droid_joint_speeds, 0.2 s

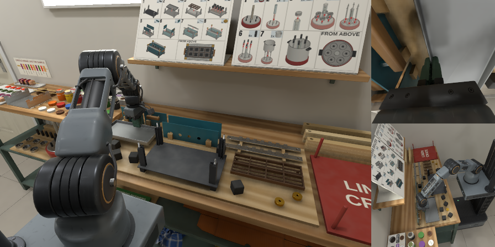R joints -25 55 71 0 54 114, 580 241 49, 1 0 -100, -100 -2 -1, 3. Torso joints 533. Base. Camera -120 -298 560, 79 32 -52, 36 -93 -3

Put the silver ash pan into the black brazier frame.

[0.00, -0.40, 0.04, 0.00, 0.35, 0.00, 1.00, 0.000, 0.000, 0.000, 0.00]
